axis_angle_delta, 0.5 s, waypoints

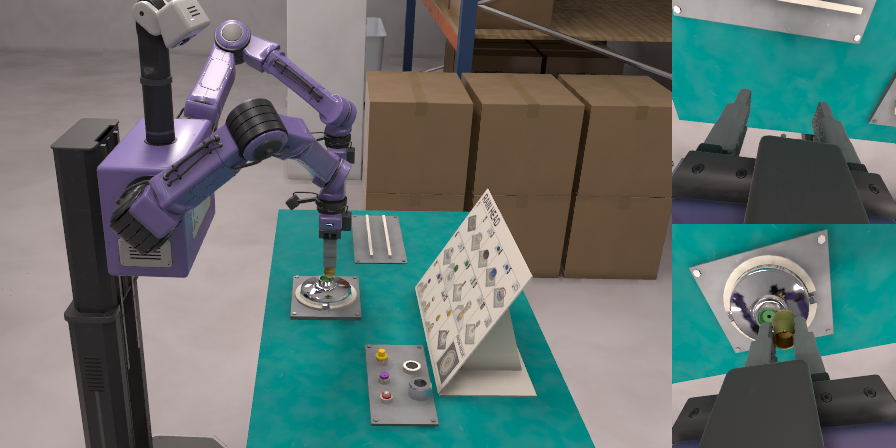R 417 4 117, 0 -1 -100, 0 -100 1, 22. L 417 327 156, 0 0 -100, 0 -100 0, 66. Base. Camera 473 -1591 937, -3 91 -42, 100 4 2

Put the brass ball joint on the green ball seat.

right position: -0.9 2.1 -1.0; rotation: 1.00 0.05 -0.06 0.4; gripper: 0.0
left position: 0.0 0.0 0.0; rotation: -0.60 -0.79 -0.14 0.1
base: 0.0 0.0 0.0
